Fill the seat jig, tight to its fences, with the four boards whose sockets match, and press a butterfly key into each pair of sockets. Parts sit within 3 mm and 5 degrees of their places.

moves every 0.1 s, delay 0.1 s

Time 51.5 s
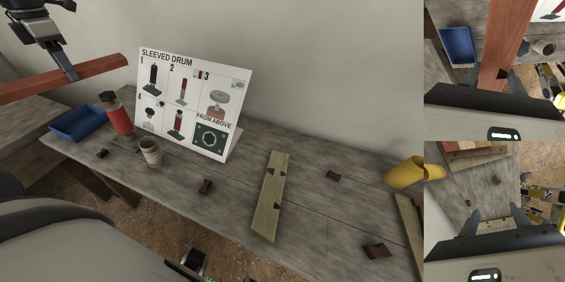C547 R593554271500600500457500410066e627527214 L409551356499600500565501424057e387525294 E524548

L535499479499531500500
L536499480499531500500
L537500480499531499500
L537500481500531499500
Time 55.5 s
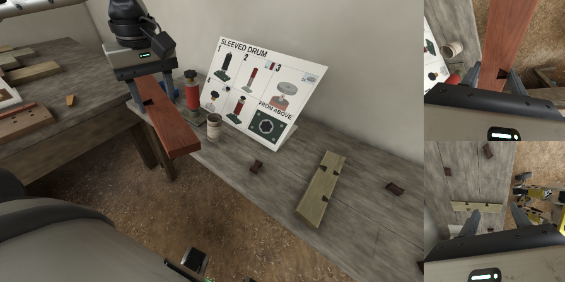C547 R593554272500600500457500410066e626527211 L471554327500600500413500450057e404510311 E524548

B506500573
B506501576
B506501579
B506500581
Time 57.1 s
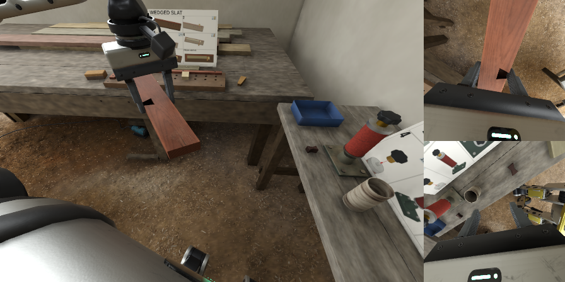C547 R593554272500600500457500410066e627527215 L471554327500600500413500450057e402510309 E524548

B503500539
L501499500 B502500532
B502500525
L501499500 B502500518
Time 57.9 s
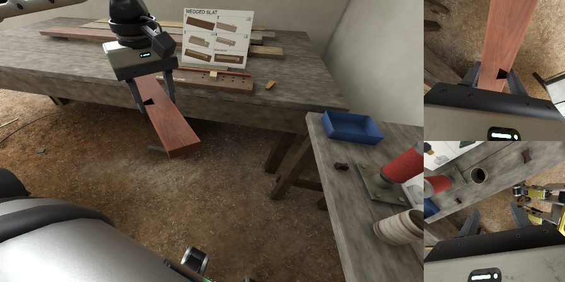C547 R593554271500600500457500410066e627527214 L471554328500600500413500450057e402510309 E524548

hold
hold
R503510511500498500470e499498504
R507520524500496500500e499500511
R511527534500494500500
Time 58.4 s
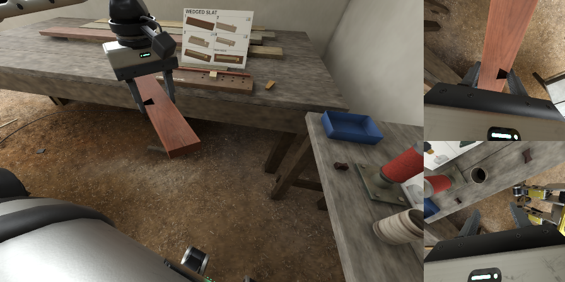C547 R594555273500600500458500409052e627527215 L471554328500600500413500450057e402510309 E524548

R512532538500493500500
R512534540501493500500
R513534541501493500500
R513535542501493500500
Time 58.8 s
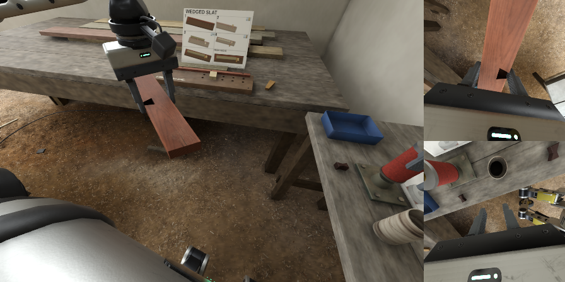C547 R599570291500600500468500405036e625533228 L471554328500600500413500450057e402510309 E524548

R512535542501493500500
R512534542501493499500
R513535541501493499500
R512537539501493500500
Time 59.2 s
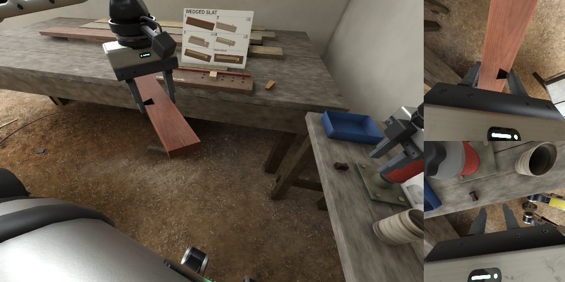C547 R605586310500600500479500402036e619538241 L471554328500600500413500450057e402510309 E524548

R511538535501494500500
R507535524501496499500
R503530512501498499500
R501518505501499500500
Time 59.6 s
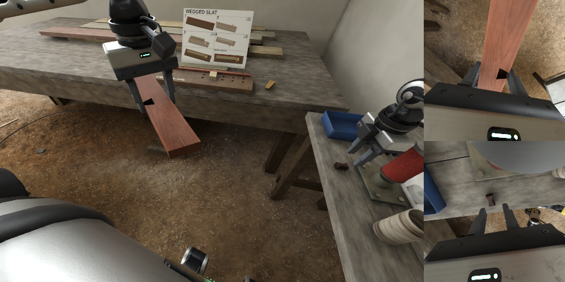C547 R609601322500600500486500401036e613544250 L471554328500600500413500450057e402510309 E524548

R501508502
hold
hold
hold
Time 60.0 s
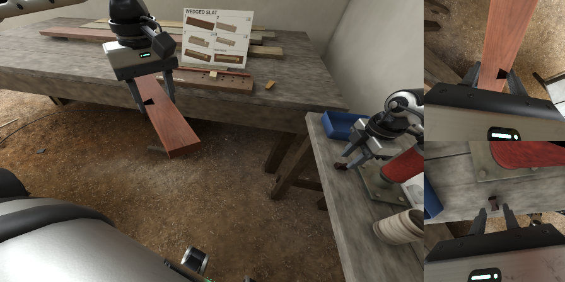C547 R609605323500600500487500401036e613545251 L471554328500600500413500450057e402510309 E524548

R501509501
R501517501
R501517501499501500500
R500511501
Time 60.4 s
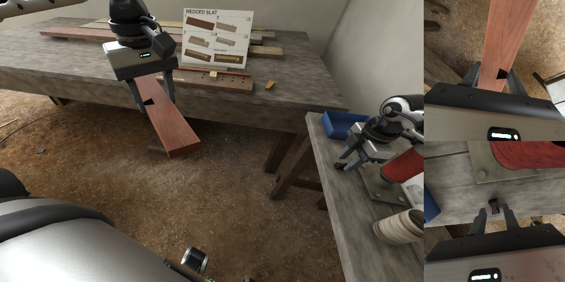C547 R610609323500600500486500401036e612546251 L471554328500600500413500450057e402510309 E524548

R500506500
hold
hold
R500500500500500500464
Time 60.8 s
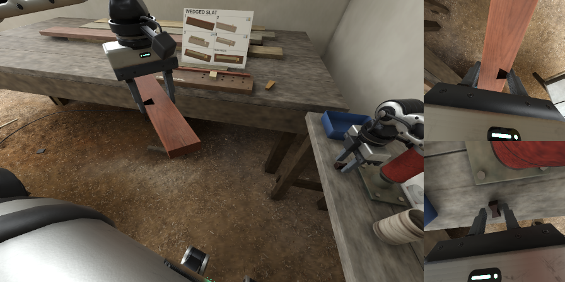C547 R610612323500600500486500401036e611548252 L471554328500600500413500450057e402510309 E524548

hold
hold
hold
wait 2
R500486500
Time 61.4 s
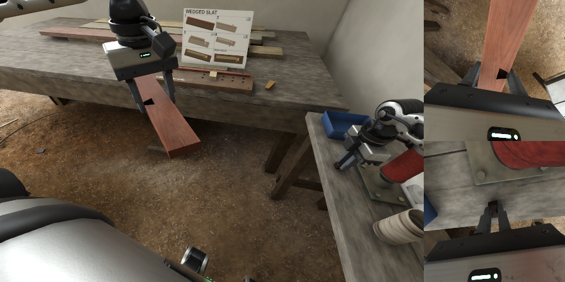C547 R610612323500600500486500401016e611548252 L471554328500600500413500450057e402510309 E524548

R500471499
R500461497
R499459494500502500500
R496465489500505500500
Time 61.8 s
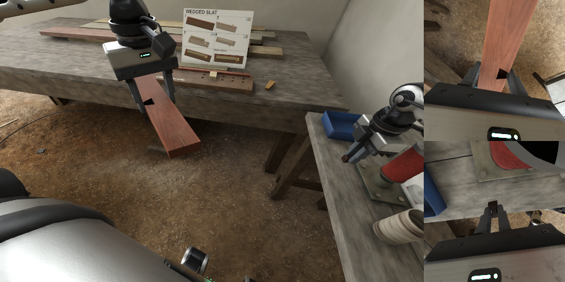C547 R610599322500600500485500401016e613543251 L471554328500600500413500450057e402510309 E524548

R494474481500508500500
R492475472500512500500
R490471465500515501500
R488470462500516501500
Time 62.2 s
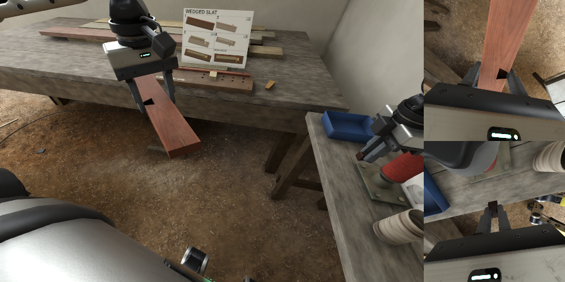C547 R607586313500600501471501404016e618538243 L471554328500600499413500450057e402510309 E524548

R488471461499516500500
R488470461499516500500
R488469461499517501500e509485473
R488470460499517501500
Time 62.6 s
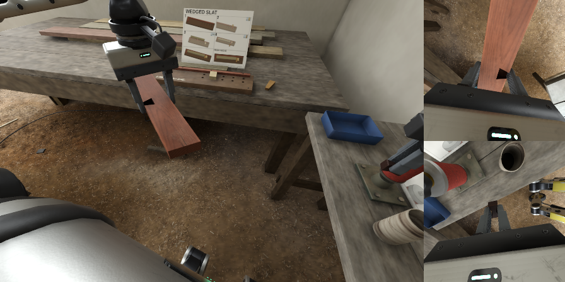C547 R600571294500600501446501416016e625532227 L471554328500600499413500450057e402510309 E524548

R489470460499516501500
R488470461500516501500
R489471463500516501500
R491476469499513500500
